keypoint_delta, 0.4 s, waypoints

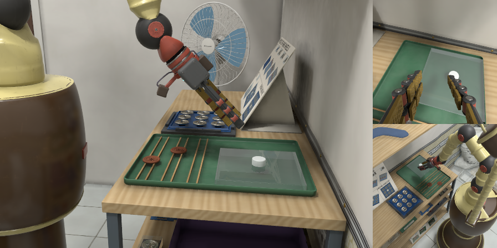R 113 263 896, 67 74 4, 14 -7 -99, 52. Camera 388, 0 30 95, 100 0 0

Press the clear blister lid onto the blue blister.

R526519439507492502498501500
